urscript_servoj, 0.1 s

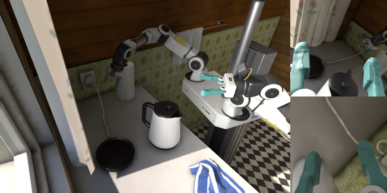R joints 49 59 83 86 104 -70 -38, 592 -199 203, 39 -8 -92, 88 -24 40, 49. L joints 112 104 137 137 121 -46 4, 354 252 410, 85 -52 -7, -51 -85 11, 72. Torso joints 697. Camera 723 674 747, -28 -75 -60, -94 35 0
servoj([0.8616, 1.0235, 1.4496, 1.5033, 1.8163, -1.2216, -0.6568]) # right
rq_move(82) # right
servoj([1.9620, 1.8235, 2.3955, 2.3981, 2.1081, -0.7973, 0.0779]) # left
rq_move(0) # left
set_torso([0.697])

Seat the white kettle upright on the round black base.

servoj([0.9745, 1.0067, 1.5487, 1.6638, 1.8834, -1.1480, -0.4718]) # right
servoj([1.9625, 1.8225, 2.3956, 2.3984, 2.1075, -0.7969, 0.0792]) # left
